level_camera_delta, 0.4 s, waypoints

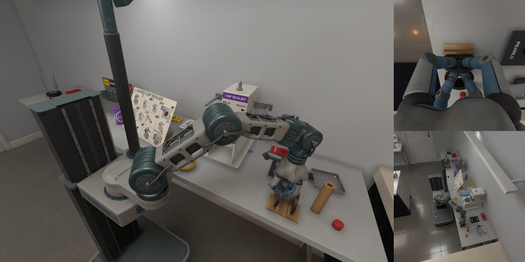R 354 558 475, 0 100 0, 97 0 23, 15, tips 0 -24 156, 23 0 156, 0 10 157, -10 0 158. Base. Camera 647, 1 52 86, 100 -2 0

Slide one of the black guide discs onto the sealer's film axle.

R495453505500494500485t500511495i480500490m500478485r522500485
